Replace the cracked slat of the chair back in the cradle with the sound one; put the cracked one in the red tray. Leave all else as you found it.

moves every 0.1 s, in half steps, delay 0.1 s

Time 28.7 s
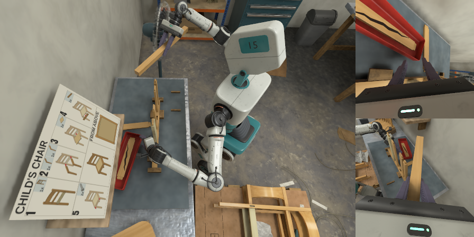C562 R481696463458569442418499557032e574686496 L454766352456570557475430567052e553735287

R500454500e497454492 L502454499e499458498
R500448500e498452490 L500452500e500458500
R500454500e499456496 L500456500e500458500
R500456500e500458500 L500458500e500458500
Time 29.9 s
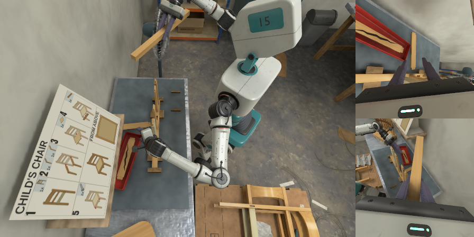C562 R481668463458569442418499557032e574659495 L454738352456570557475430567052e552709287

R500458500e500460500 L500460500e502460499
R502458499e500458500 L500458500e502458499
R503460501e501460502 L502460499e502460499
R500464500e501464504 L500466500e503464501
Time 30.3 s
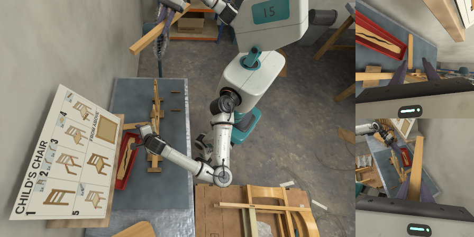C562 R481659463458570442418499557032e574650495 L454730352456570557475430567052e552700287

R500474500e502472512 L500476500e503466501
R500486500e502486510 L500488500e503480501
Re501496502
hold
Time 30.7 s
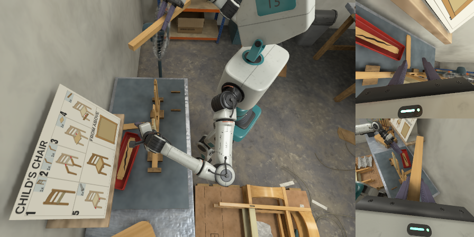C562 R481653463458570442418499557032e574644496 L454724352456570557475430567052e553693287

hold
hold
L499498503
L488500515494502507500
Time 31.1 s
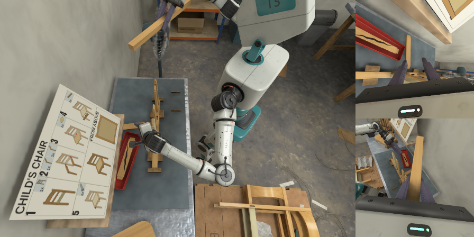C562 R481653463458569442418499557032e574644496 L454724352456570557475430567052e553693287

L476504532487502511500
L461504551482502515500
L450504561478502521500e435470503
L448506568474502522500e422472509
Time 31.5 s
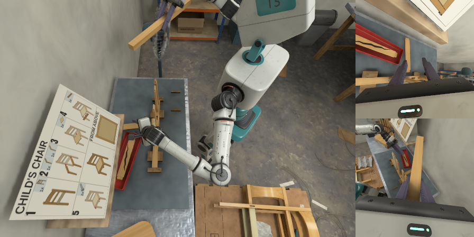C562 R481653463458570442418499557032e574644496 L449725359452571552481434573052e546690287

L447506571474502522500e413468517
L447510571473500520500e400464530
L449522570472500517500
L453540562469498509500
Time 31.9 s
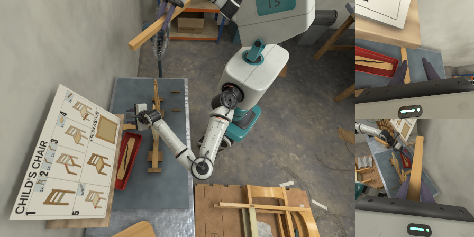C562 R481653463458570442418499557032e574644496 L438727375441571538492448585052e527682292

L458560547468494501500
L460574523470494494500
L460584500470496488500
L461590487470498483500
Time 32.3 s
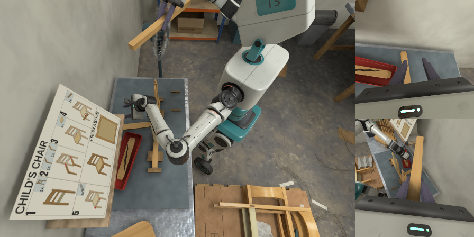C562 R481653463458570442418499557032e574644496 L428739385439576520491469595052e503672307

L461590482472498482500
L463586481473498484500
L466576483476500486500
L479560489483500489500
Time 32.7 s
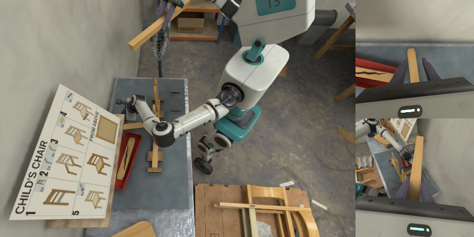C562 R481653463458570442418499557032e574644496 L419759382449586501487491599052e490670324

L491542493
L497520497497500499500
hold
hold
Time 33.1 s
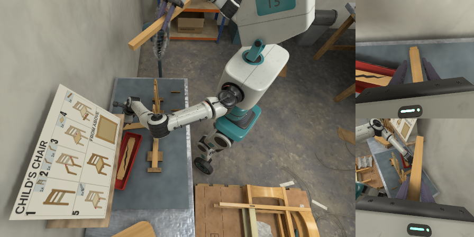C562 R481653463458569442418499557032e574644496 L416769380453588493487500599052e486672332

hold
hold
L500520500
L500538500502500499500
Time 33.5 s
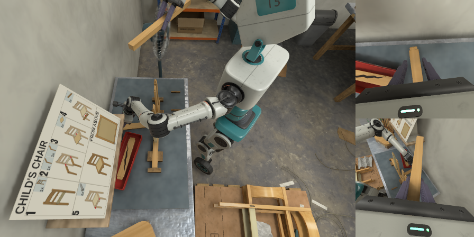C562 R481653463458569442418499557032e574644496 L416769380453588493487500599052e486672332

L500544500
L500540500e496526512
L502530499e500522504
L499518498500500500460e501512502
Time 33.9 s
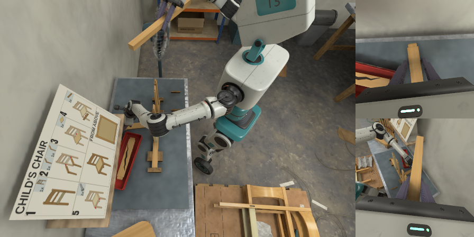C562 R481653463458570442418499557032e574644496 L416779380454588494487500599052e485676335

L500508500500500500460
L501504502500500500460
hold
L500502500500500500490
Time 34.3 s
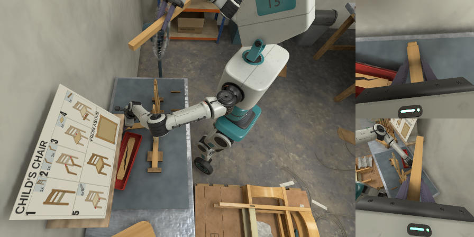C562 R481653463458569442418499557032e574644496 L416780380454588494487500599041e485678336

L500502500500500500490
L500502500500500500490
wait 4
L500476500
L501448504498500501500
L502426512490500502500
L506414523482500504500
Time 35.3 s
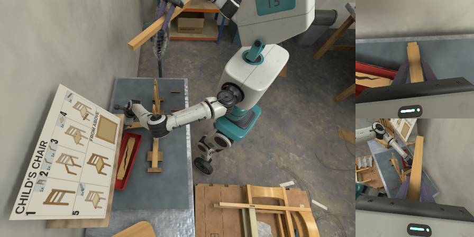C562 R481653463458569442418499557032e574644496 L416775381453588494487500599041e486676334

L509406535475502507500
L511404543469504507500e482462556
L518402544466506506500
L526400542466508506500
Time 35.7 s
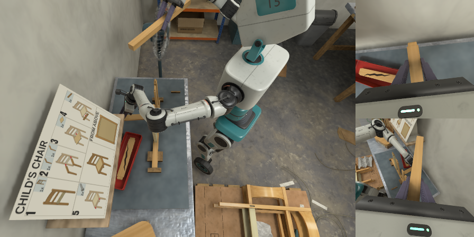C562 R481653463458570442418499557032e574644496 L418755388449583479488517598041e483669340

L537402537467508504500
L547406534470510500500
L554410531471514498500
L557412528471516498500e504452539
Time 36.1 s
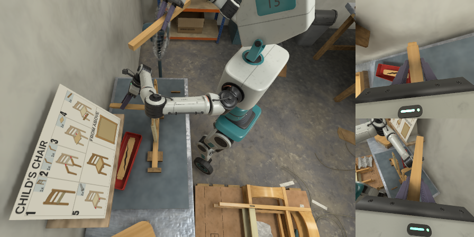C562 R481653463458570442418499557032e574644496 L426734396444575464494540592041e482661351

L559418527471518496500
L556424526471520496500
L549438524473524495500
L541452523476528494500
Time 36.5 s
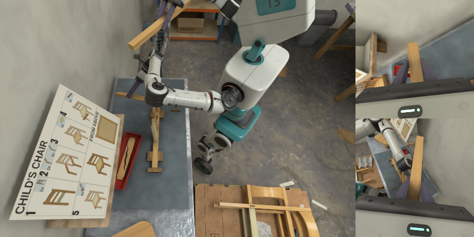C562 R481653463458569442418499557032e574644496 L439716402440567457508559581041e483651358

L535466519478530493500
L530474517480532492500
L527478516481532494500
L525478516483530494500
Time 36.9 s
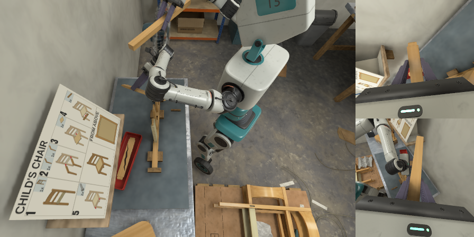C562 R481653463458569442418499557032e574644496 L447707406433563461528570565041e484646361

L528480518481530494500e511470500
L528480518481532494500e517458506
L528478518481532494500e518460502
L528478518480530492500
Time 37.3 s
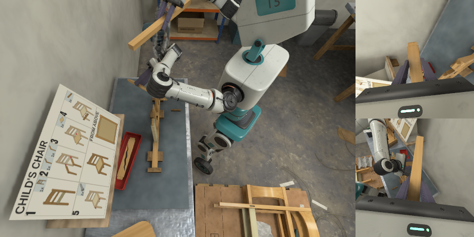C562 R481653463458569442418499557032e574644496 L452703410427560469544577546041e487640361

L528480518480530492500
L528480518481530494500
L528480518481530494500
L528478518479532495500
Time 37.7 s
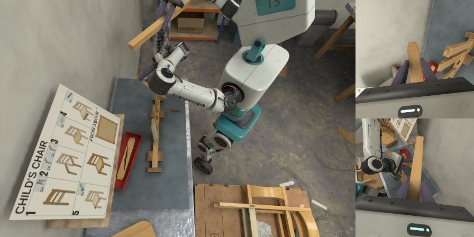C562 R481653463458569442418499557032e574644496 L459698414423560478556580522041e489635361

L530480517479532495500
L530480517481530494500
L528480518482528496500
L525482516482528496500
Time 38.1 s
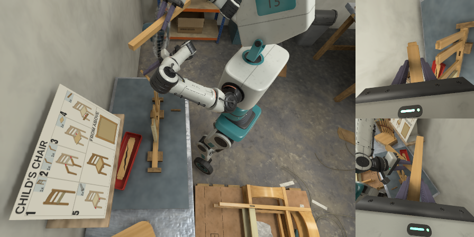C562 R481653463458569442418499557032e574644496 L465694418421560487561579495041e491631360

L521486511484522497500
L515490507490514497500
L508494504496508500500
hold
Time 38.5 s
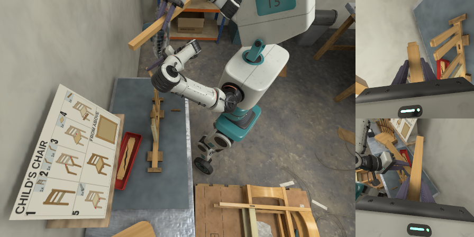C562 R481653463458569442418499557032e574644496 L470691420421561494560576476041e493629359

hold
B500500501
L500500500 B498500508
B496500520
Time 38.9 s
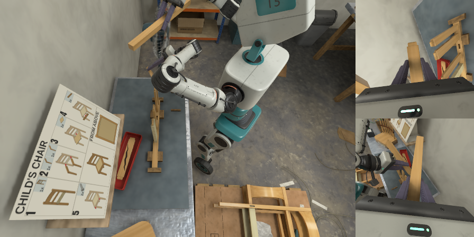C562 R481653462458569441418499557032e574644496 L470690420421561494560576475041e493629359

B493500534
R500498496 L500500496 B490500546
R500498496 B488499557
R500498496 L501498497 B486499565
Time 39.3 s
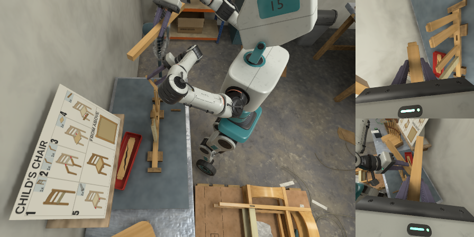C562 R477653446465569437412499547032e567644491 L471691402422561485562576483041e500629346

L501498497 B485499571
B485499573
B485499572
B486499569
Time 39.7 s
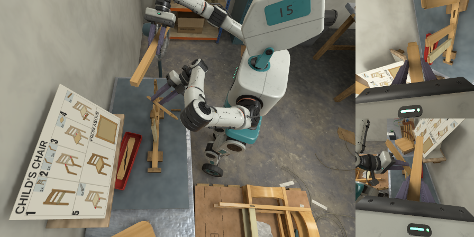C562 R476653413480570431404499527032e554644477 L480691369427561469565576497041e519629321

B487499563
B489499555
B491500544
L499498503 B494500531
